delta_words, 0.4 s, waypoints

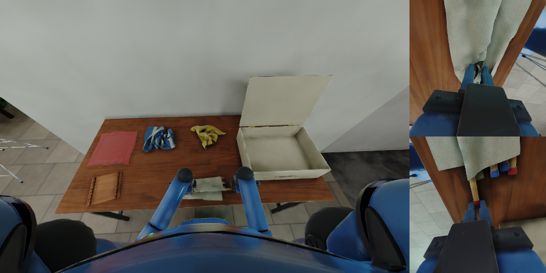R 186 837 236, 0 100 0, -4 0 100, 13. L -91 831 229, 0 100 1, 5 1 -100, 19. Base. Camera 858, 0 80 60, 100 0 0

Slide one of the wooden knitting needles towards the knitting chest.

R right 10 up 1 tipaway 0 close 4 L down 3 tipaway 0 open 1 B500500500
